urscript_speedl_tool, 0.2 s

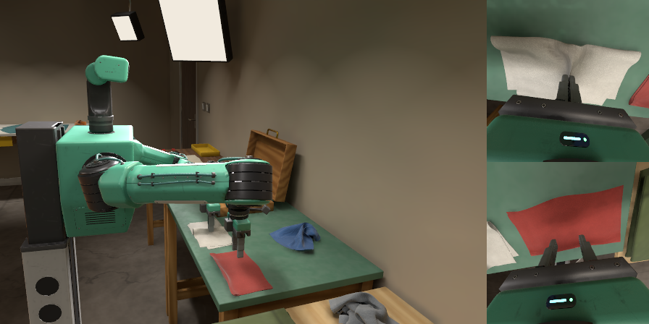R -1 571 1103, 0 100 0, 32 0 -95, 44. L -114 621 1385, 0 100 0, 35 0 -94, 2. Base. Camera 648, 1 24 97, 100 -3 0

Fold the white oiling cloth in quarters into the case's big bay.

speedl(in_tool([0.000, 0.000, 0.000, 0.00, 0.00, 0.00]), a=5) # right
rq_move(152) # right
speedl(in_tool([0.000, 0.000, 0.034, 0.00, 0.00, 0.00]), a=5) # left
rq_move(249) # left
set_base([0.000, 0.000, 0.00])
